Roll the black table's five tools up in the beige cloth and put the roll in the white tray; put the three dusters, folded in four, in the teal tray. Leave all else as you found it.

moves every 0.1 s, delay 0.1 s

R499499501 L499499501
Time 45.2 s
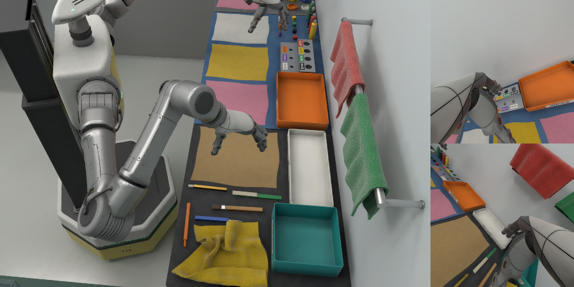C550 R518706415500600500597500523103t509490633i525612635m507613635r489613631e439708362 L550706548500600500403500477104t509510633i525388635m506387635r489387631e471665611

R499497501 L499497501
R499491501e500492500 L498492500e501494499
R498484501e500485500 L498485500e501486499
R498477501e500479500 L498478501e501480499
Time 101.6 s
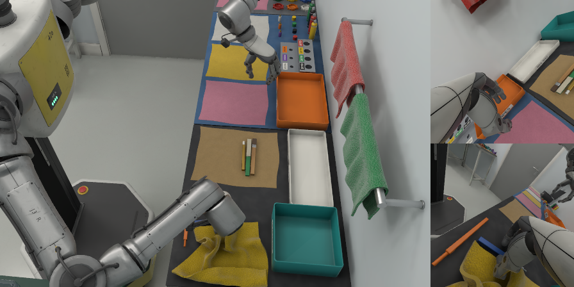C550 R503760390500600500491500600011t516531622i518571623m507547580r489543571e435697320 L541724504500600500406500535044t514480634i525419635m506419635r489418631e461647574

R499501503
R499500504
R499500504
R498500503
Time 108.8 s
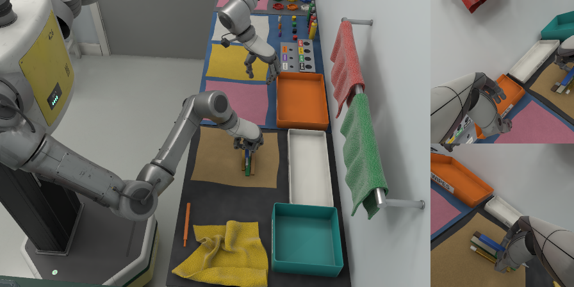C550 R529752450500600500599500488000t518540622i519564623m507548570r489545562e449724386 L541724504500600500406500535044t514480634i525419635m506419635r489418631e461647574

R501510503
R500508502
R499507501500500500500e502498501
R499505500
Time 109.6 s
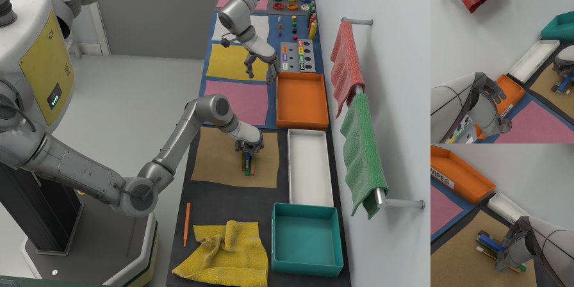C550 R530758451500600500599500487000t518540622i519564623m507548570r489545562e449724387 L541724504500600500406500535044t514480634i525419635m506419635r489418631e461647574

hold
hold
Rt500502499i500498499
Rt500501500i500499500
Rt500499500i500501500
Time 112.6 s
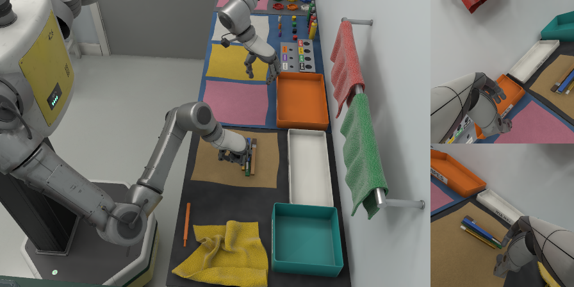C550 R515749432501600501600499490008t517533622i518568624m507547580r489544571e441726364 L541724504500600500406500535044t514480634i525419635m506419635r489418631e461647574

R471499462499499501500
R472499462499499501500e476502464
R472499462500498501500e475499463
R472499462e472498464
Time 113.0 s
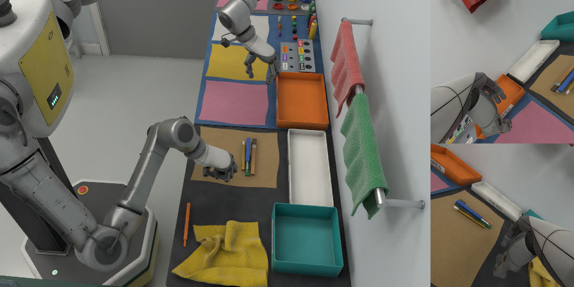C550 R503748416501600501600500492008t517533622i518568624m507547580r489544571e430728349 L541724504500600500406500535044t514480634i525419635m506419635r489418631e461648574

R472499463500498500500
R472499463
R472499463499499501500e464499472
R473500464499499501500e464497474
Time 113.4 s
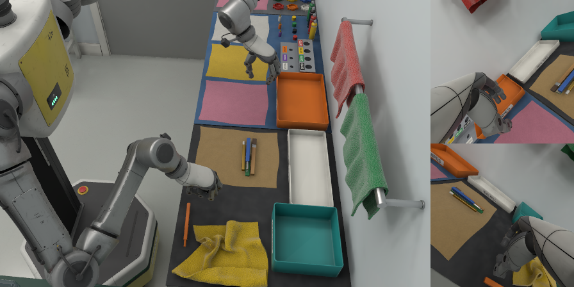C550 R492748401501600501600499494008t517533622i518568624m507547580r489544571e415727335 L541724504500600500406500535044t514480634i525419635m506419635r489418631e461647574

R475501467
R480504474500499500500
R486509482
R492512490
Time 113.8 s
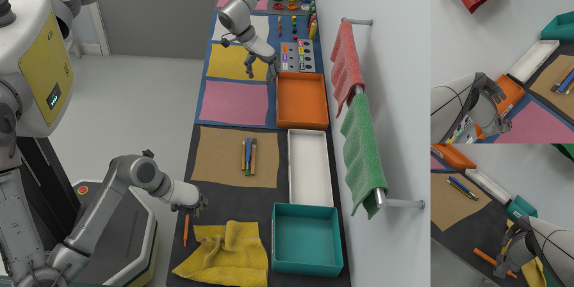C550 R484749390501600501600499496008t517533622i518568624m507547580r489544571e404725327 L541724504500600500406500535044t514480634i525419635m506419635r489418631e461647574

R496512495
R498510497
R498506498
R498503499
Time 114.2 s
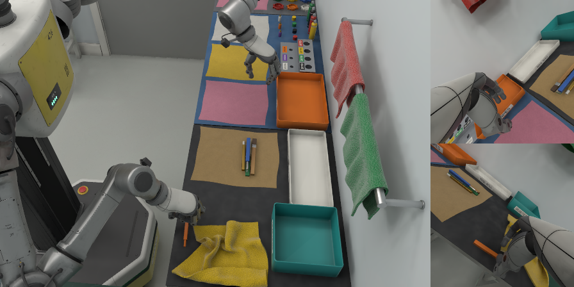C550 R482754388500600500600500496008t517533622i518568624m507547580r489544571e398725325 L541724504500600500406500535044t514480634i525419635m506419635r489418631e461647574

hold
hold
hold
R500500500500499500500
R500502500
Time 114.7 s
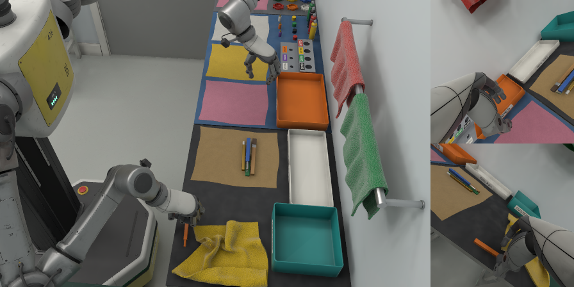C550 R482755388500600500600500496008t517533622i518568624m507547580r489544571e398725325 L541724504500600500406500535044t514480634i525419635m506419635r489418631e461647574

R499505500
R498508500
R499509500
R499509500
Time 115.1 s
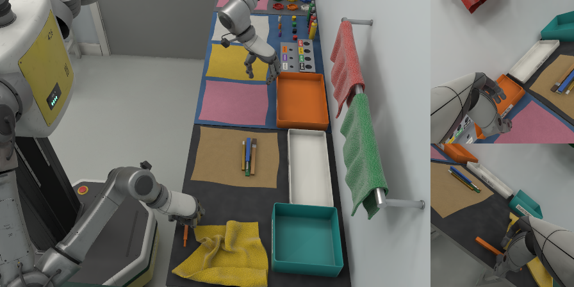C550 R482758388500600500600500496008t517533622i518568624m507547580r489544571e397726326 L541724504500600500406500535044t514480634i525419635m506419635r489418631e461647574

R499508500
R499507500500500500500
R499505500
R499504500
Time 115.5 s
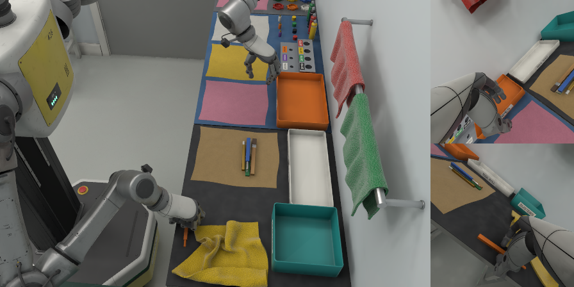C550 R482761388500600500600500497008t517533622i518568624m507547580r489544571e396727326 L541724504500600500406500535044t514480634i525419635m506419635r489418631e461647574

hold
R499501500i500501500
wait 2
Ri499501501
hold
Rt500502500i499500501
Rt501505500i501496501
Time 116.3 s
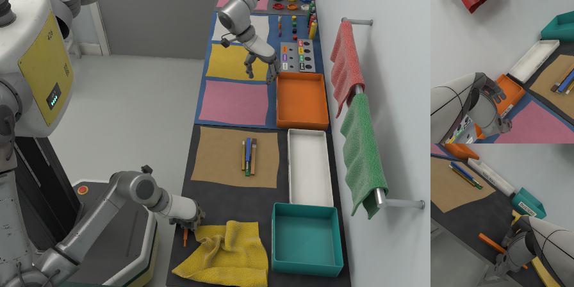C550 R482762388500600500600500496008t517533622i518568623m507547580r489544571e395727327 L541724504500600500406500535044t514480634i525419635m506419635r489418631e461647574

hold
Rt501505500i501495500
Rt501505500i500495500
Rt501505500i500495500
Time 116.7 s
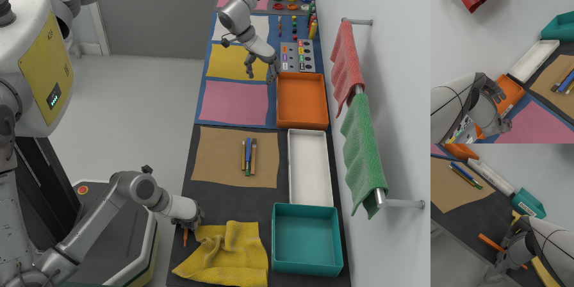C550 R482762388500600500600500496000t518539622i519564623m507547580r489544571e395727327 L541724504500600500406500535044t514480634i525419635m506419635r489418631e461647574

Rt500501500i499500500
Rt500503499i500498499m500500499r500500499
Rt500504498i501496498m500500497r500500497
Rm500500496
Rt500505498i501495498r500500497
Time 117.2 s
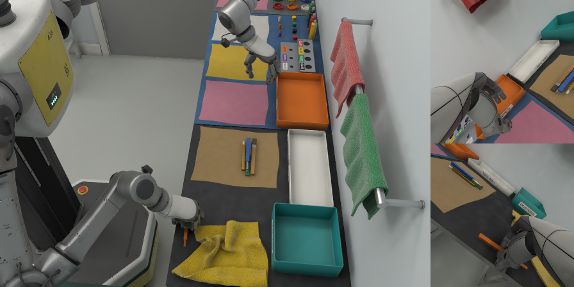C550 R482762388500600500600500497000t518540622i519563623m507547579r489544570e395727327 L541724504500600500406500535044t514480634i525419635m506419635r489418631e461647574

Rt500504499m500500497r500500497
Rt500504499m500500497r500500497
Rt500504499m500500497r500500497
R499497500t500504499m500500497r500501497
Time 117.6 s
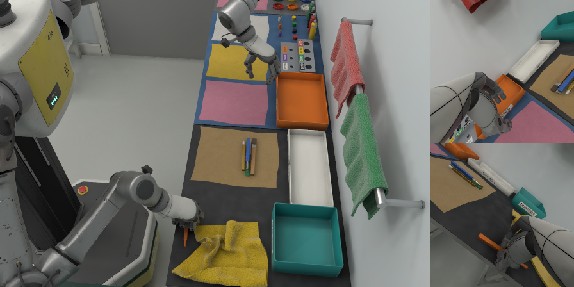C550 R482762388500600500600500496000t518541622i519563623m507547574r489544566e395727327 L541724504500600500406500535044t514480634i525419635m506419635r489418631e461647574

R499495500
R499493500m500501497r500501498
R499493499
R500492499
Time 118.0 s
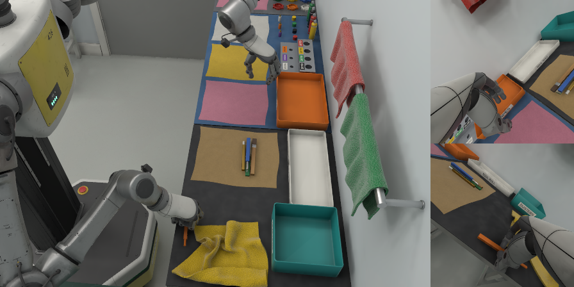C550 R482760388500600500600500497000t518540622i519563623m507548571r489545563e396726326 L541724504500600500406500535044t514480634i525419635m506419635r489418631e461647574

R500491500
R499488500e509496498
R499485500e511494496
R499488500e509496498
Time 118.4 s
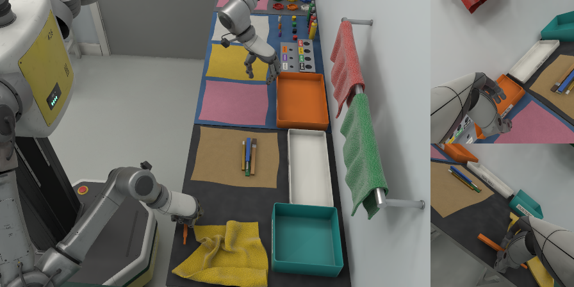C550 R482756388500600500600500496000t518540622i519563623m507548570r489545562e398725325 L541724504500600500406500535044t514480634i525419635m506419635r489418631e461648574

hold
hold
hold
R501498502
R503495504
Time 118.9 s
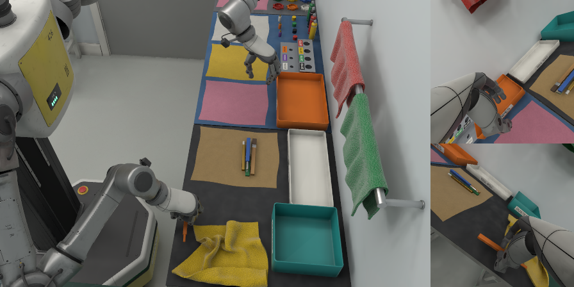C550 R482754388500600500600500496000t518540622i519563623m507548570r489545562e399725325 L541724504500600500406500535044t514480634i525419635m506419635r489418631e461648574

R508489510499501500500
R514486518
R521488527500502501500t500505498r500501499
R526493532
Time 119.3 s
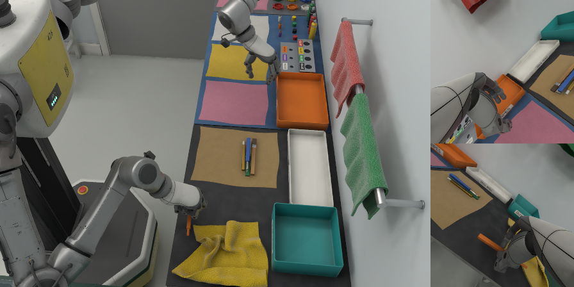C550 R487750394500600500600500495000t518540622i519563623m507548570r489545562e410727332 L541724504500600500406500535044t514480634i525419635m506419635r489418631e461648574

R528496535500501500500
R529498537500501499500
R529499537e536500534
R529500537500501499500
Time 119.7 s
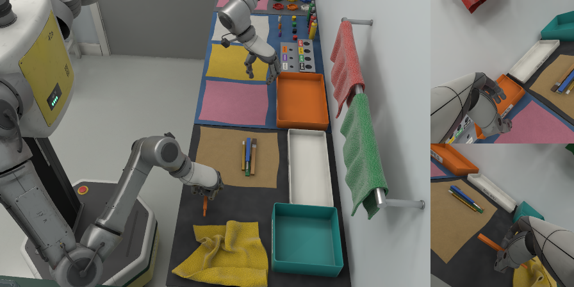C550 R500749409499600500600501493000t518541622i519563623m507548570r489546561e426729346 L541724504500600500406500535044t514480634i525419635m506419635r489418631e461648574

R530500537
R529500537501501499500
R529500537501501499500
R529500537501501499500e528491535
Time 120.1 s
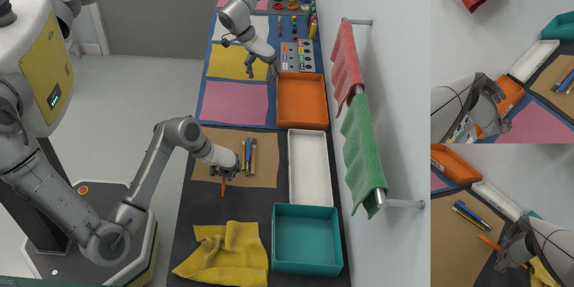C550 R513749425499600500600501492000t518541622i519563623m507548570r489546561e439727362 L541724504500600500406500535044t514480634i525419635m506419635r489418631e461647574

R530499537500501499500e528488535
R530500536500501499500e525487536
R527501533501501499500e521487535
R524502529501501499500t500505498e517488531
